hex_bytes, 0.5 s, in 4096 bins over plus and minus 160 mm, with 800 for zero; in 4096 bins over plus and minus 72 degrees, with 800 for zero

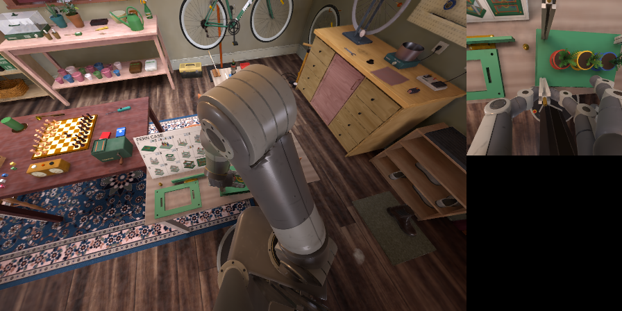R -56 793 311, 1 98 17, 99 -4 13, 12, tips 0 -19 174, 30 94 176, 0 16 176, -30 106 172. Base. Head 16 58. Camera 946, 0 85 52, 100 0 0

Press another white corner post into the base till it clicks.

8007FE811800800800DEC8006AB8878008008008009E08EE8007E3819800800800800800
